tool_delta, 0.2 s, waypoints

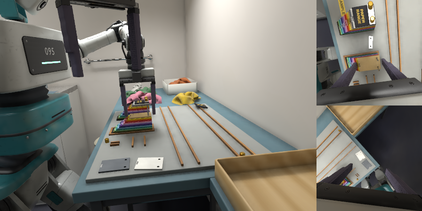R -101 19 410, 0 100 0, -71 0 -71, 128. L -85 212 721, -1 100 0, 100 1 9, 96. Base. Camera 294, -2 26 97, 100 7 0

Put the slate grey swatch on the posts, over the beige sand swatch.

R491493528500500478460 L515501469498499500500 B500500500
